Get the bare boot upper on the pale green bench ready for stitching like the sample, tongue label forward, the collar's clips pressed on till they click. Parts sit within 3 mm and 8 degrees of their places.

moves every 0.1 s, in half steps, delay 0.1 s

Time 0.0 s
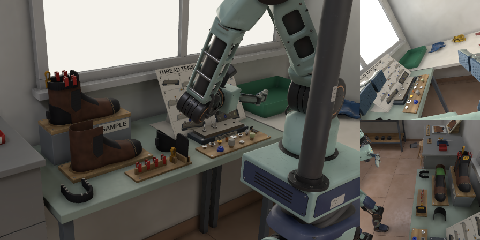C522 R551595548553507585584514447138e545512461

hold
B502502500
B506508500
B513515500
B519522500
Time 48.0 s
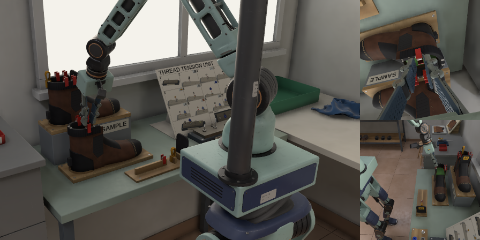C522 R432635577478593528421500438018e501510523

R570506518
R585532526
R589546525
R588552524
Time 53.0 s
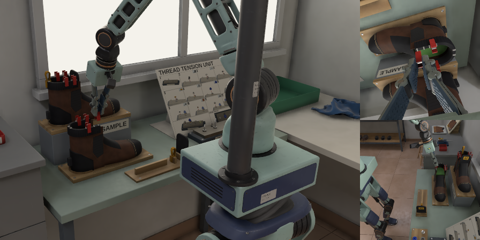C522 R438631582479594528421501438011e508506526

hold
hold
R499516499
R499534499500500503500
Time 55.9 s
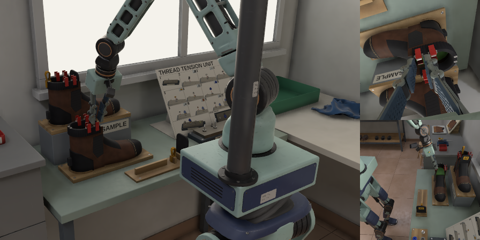C522 R438634582478593528422500438020e506508526

R565482522
R583504530
R590520532
R593530532
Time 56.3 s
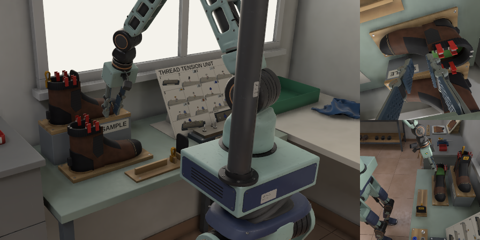C522 R455634587478593528421500438028e516504529

R590530532
R592528534501502499500
R594528534
R592528531
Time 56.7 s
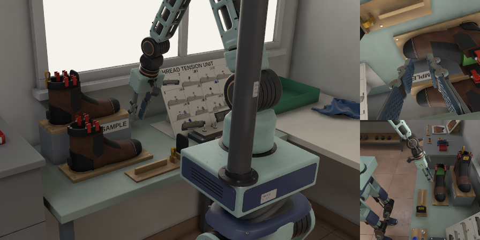C522 R472640594478593529421500439028e522503534

R594530534
R592528534
R594528534
R590528532
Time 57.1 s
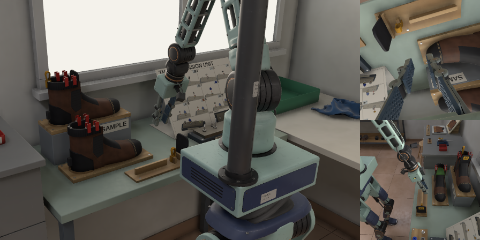C522 R495647602478593528421500439028e537505545

R586526531
R569520524
R547514517501502499500
R521508508
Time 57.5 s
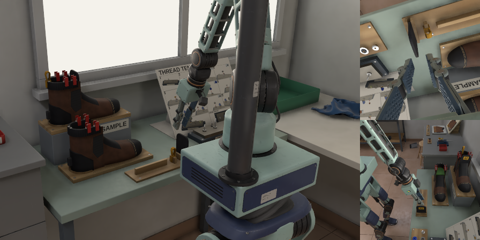C522 R509651606477593528421500439028e547508551

R507502502
hold
hold
R496518498
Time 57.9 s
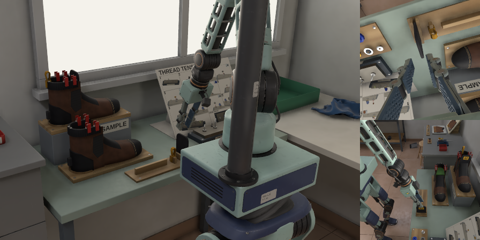C522 R511651607478593529421500439028e548508552

R495538497499498501500
R496548498
R500546500
R499538499
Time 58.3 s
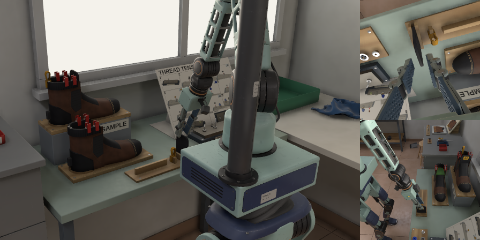C522 R510661607477593528421500438028e545514559

R499526499
R500512500
hold
hold
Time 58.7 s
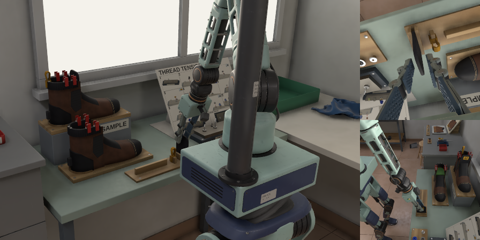C522 R510664607478593528421500438028e543516561

R500500500500500500472
hold
hold
hold
hold
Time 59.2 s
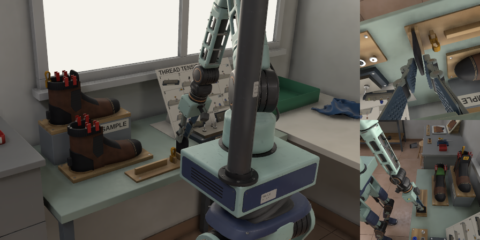C522 R510664607478593528421500438006e543516561

hold
hold
hold
R500478500
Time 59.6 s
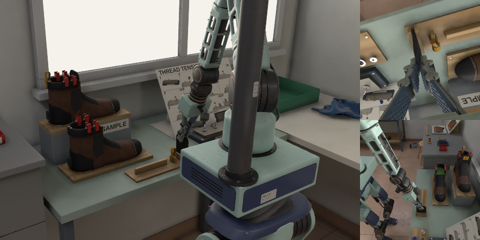C522 R510664607478593528421500438005e543516561

R499452499
R482430495
R462422494
R438428491
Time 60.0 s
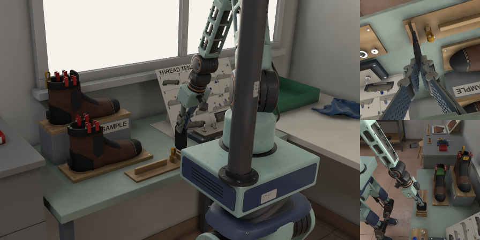C522 R506650606478593528421500438005e545508551

R423440488
R412450485
R409456485e461488468
R406464485
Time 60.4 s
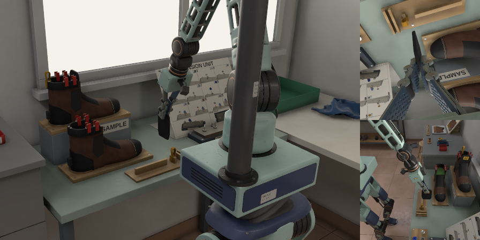C522 R490640603478593528421500438005e538504543

R405470486
R402474486
R400474484
R402476483500500503500
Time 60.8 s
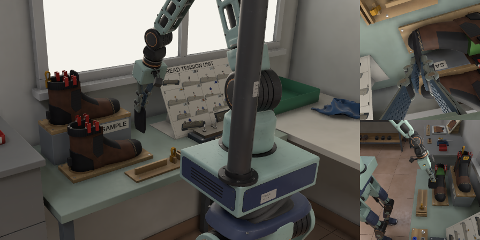C522 R466633599478593528421500438005e526504537

R406476485
R406476485501500501500
R410478486
R428482489
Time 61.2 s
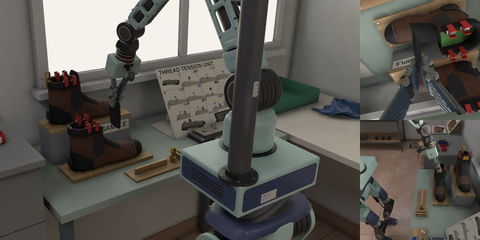C522 R448628596478593528421500439005e519505536

R451488493
R478494496
R493498498
hold
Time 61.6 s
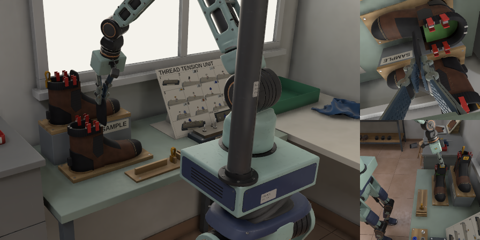C522 R439626595478593529421500438005e513508535

hold
R489510491
R480522483
R481526485
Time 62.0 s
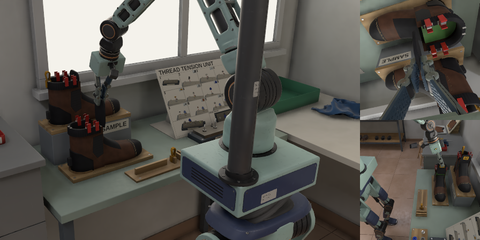C522 R437628593478593529421500439005e511509535

R488526489500500503500
R496526496
R501528499
R500534500
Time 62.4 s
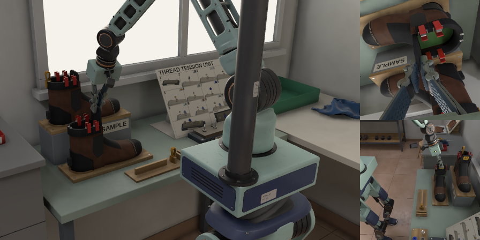C522 R436633592476593529421499439005e508510535

R500540500
R500536500
R500528497
hold
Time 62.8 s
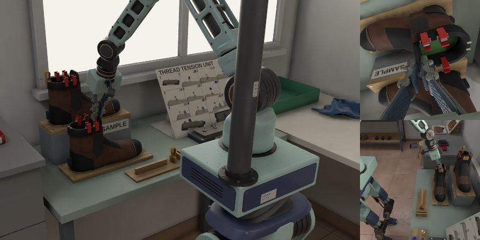C522 R436641592477593529421499439005e504513537

hold
R500506500499500499510
hold
R501504501
